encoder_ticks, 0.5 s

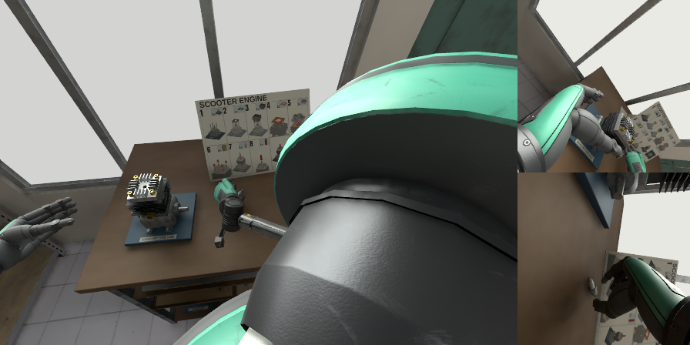R joints -19 18 -6 105 -41 -55 13, 377 -388 32, 4 -75 -66, 100 4 1, 20, tips 15 22 124, 15 71 125, 6 43 74, -10 40 66, -22 39 60. L joints 33 12 -25 64 90 -53 28, 564 -22 216, -23 -97 -12, -92 17 35, 96, tips 15 12 123, 21 -106 124, 4 -106 125, -13 -107 122, -28 -104 102. Torso joints 445. Base. Head -54 48. Camera 47 -64 643, 39 -55 -74, -81 -58 0
1831,2249,1979,3242,1580,1426,2197,20,15,22,124,15,71,125,6,43,74,-10,40,66,-22,39,60,2421,2183,1763,2780,3066,1443,2368,96,15,12,123,21,-106,124,4,-106,125,-13,-107,122,-28,-104,102,445,0,0,2048,1430,2589

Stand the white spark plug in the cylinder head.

1839,2246,1978,3216,1577,1439,2207,21,15,22,124,15,71,125,6,43,74,-10,40,66,-21,39,60,2421,2184,1763,2781,3066,1443,2368,96,15,12,123,21,-106,124,4,-106,125,-13,-107,122,-28,-104,102,445,0,0,2048,1430,2589
